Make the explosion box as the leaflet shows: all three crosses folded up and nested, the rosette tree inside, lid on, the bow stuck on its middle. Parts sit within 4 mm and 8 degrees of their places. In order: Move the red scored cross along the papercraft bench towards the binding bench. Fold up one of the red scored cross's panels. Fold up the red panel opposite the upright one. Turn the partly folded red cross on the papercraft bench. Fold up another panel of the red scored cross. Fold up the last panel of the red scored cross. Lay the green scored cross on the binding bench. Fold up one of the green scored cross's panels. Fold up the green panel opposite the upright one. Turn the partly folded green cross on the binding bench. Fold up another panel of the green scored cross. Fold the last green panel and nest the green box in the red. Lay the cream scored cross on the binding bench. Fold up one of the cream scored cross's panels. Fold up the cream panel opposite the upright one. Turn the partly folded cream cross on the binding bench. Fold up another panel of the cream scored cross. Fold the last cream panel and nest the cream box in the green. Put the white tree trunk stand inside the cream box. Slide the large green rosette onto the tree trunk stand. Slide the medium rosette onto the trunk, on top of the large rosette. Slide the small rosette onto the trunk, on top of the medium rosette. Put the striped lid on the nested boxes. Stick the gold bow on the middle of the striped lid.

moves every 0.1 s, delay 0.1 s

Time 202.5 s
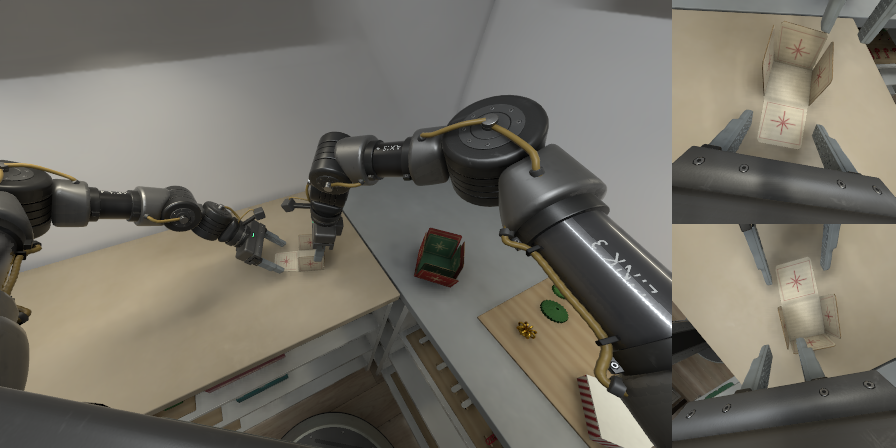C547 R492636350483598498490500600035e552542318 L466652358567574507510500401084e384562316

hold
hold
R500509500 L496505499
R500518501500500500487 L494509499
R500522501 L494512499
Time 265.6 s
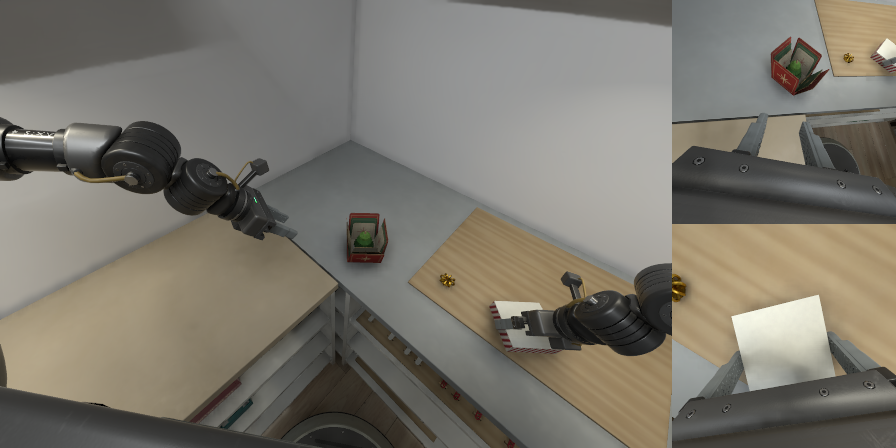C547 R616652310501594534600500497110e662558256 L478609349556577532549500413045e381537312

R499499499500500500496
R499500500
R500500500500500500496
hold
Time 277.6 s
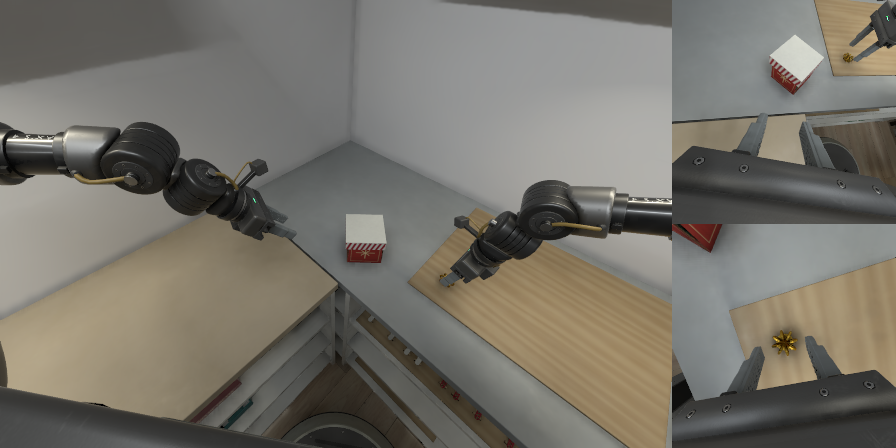C547 R580649342483597519574500568058e635550296 L477609349556577531549500413045e380540312

R500515500
R500510499500500500497
hold
hold
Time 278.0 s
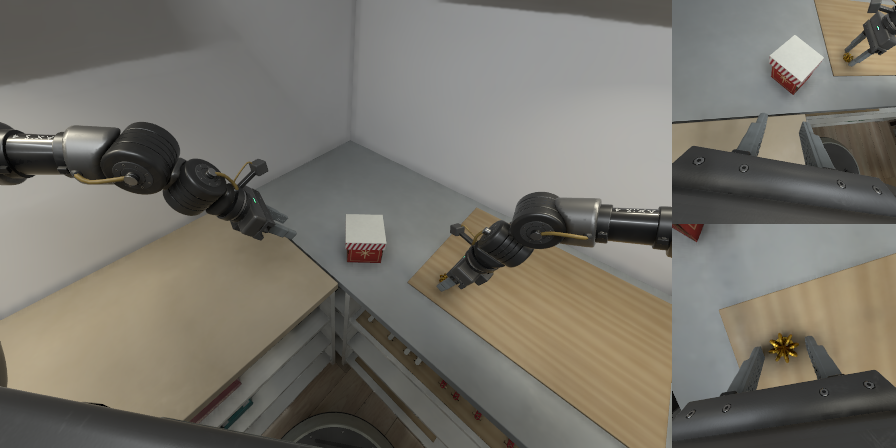C547 R580654342483597519574500568058e634555297 L477609349556577531549500413045e380540312

R500500500500500500497
hold
R500500500500500500497
hold
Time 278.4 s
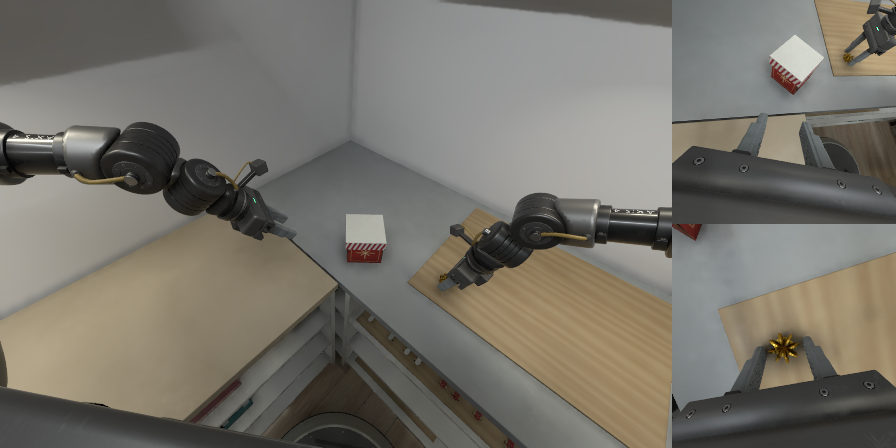C547 R580655342483597519574500568049e634555297 L477609349556577531549500413045e380540312

R500500500500500500497
hold
R500500500500500500497
hold
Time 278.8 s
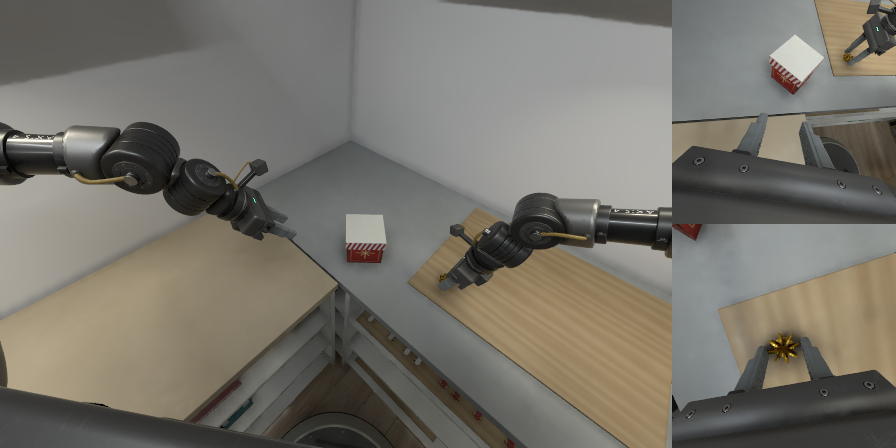C547 R580655342483597519574500568043e634555297 L477609349556577531549500413045e380540312

R500500500500500500497
hold
R500500500500500500497
hold
R500500500500500500497
hold
R500500500500500500497
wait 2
R500494500
R499486500
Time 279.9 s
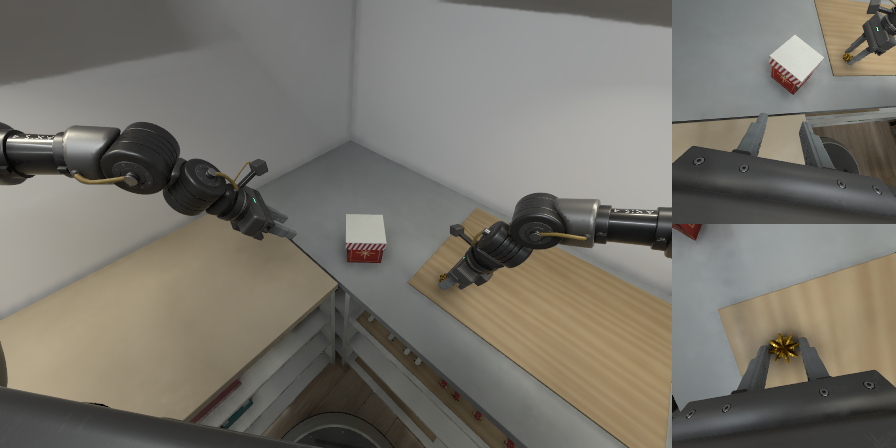C547 R580655342483597519574500568041e634555297 L477609349556577531549500413045e380540312

R490469505
R478457512e486470511
R461456522e468469524
R449466528500501499500
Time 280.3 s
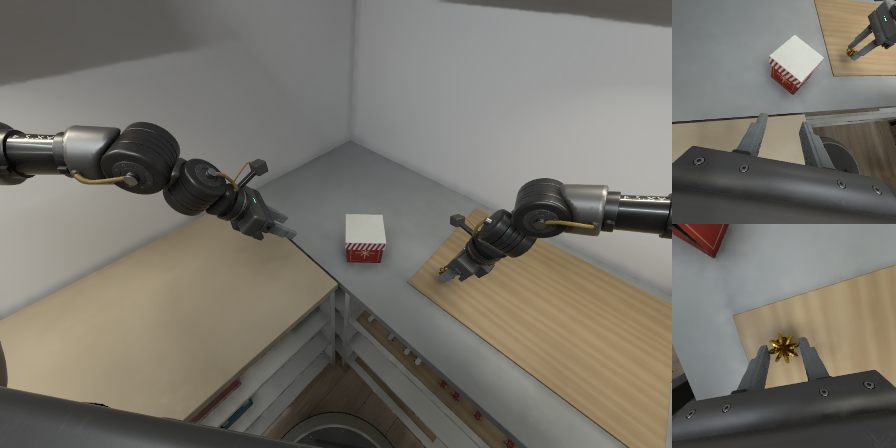C547 R576645344482597519574500568041e632549298 L477609349556577531549500413045e380540312

R441474531
R441476533500501500500
R442476532
R442476532500501500500
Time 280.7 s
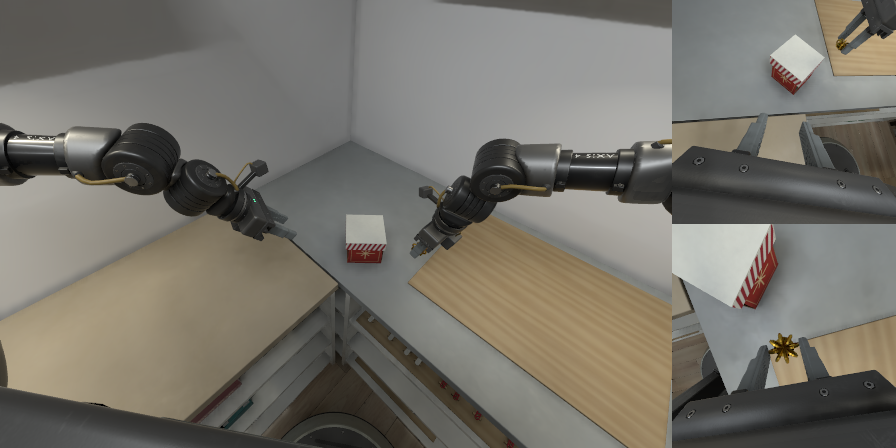C547 R556634354483597519574500567041e615542309 L477610349556577531549500413045e380540312

R442476531
R443479530500501500500
R455489524
R470500516
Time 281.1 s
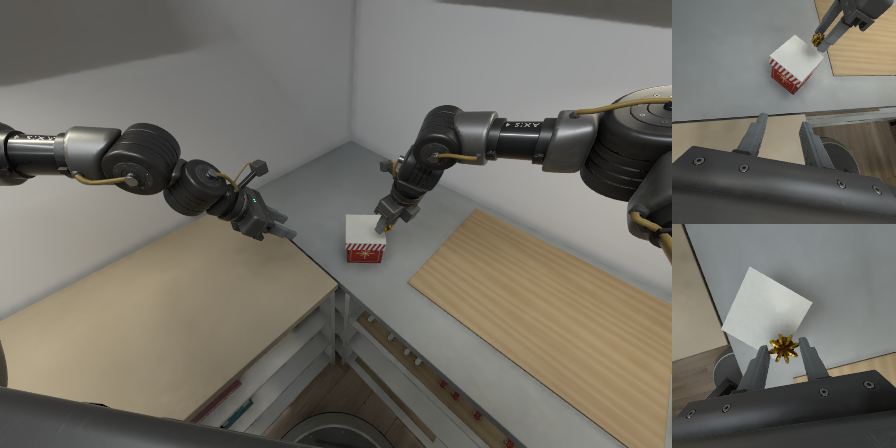C547 R534625366483597519575500566041e591538317 L477610349556577531549500413045e380540312

R487505508
hold
hold
hold
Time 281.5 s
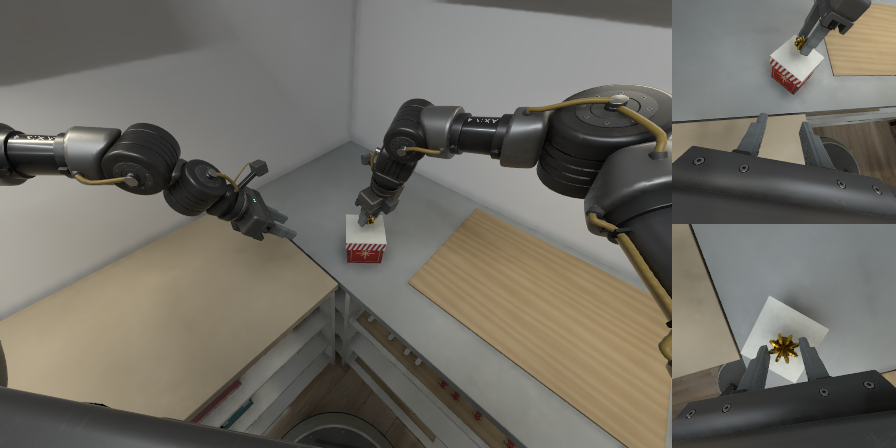C547 R525625370483597519575500566041e582539319 L477610349556577531549500413045e380540312

hold
hold
R499508500
R498516500500501500500
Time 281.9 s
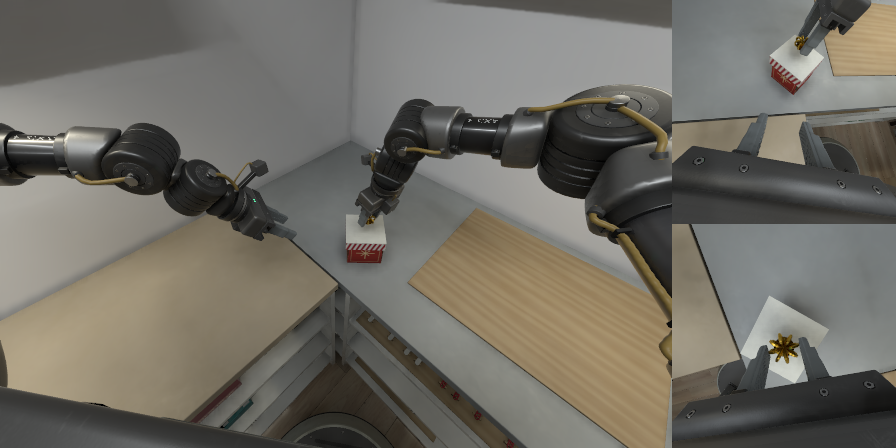C547 R525625370483597519575500566041e582539319 L477610349556577531549500413045e380540312

R497518500
R498514500
R500510500
R501509500
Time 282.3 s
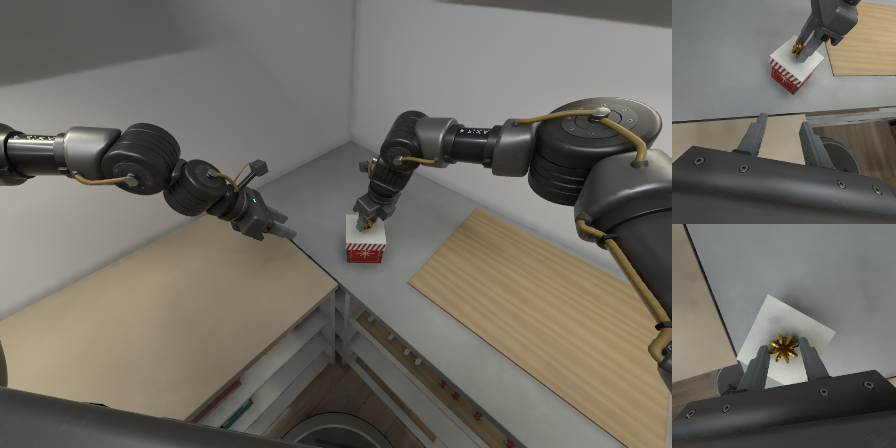C547 R524631370483597519576500565041e581543320 L477610349556577531549500413045e380540312

hold
hold
hold
hold
hold
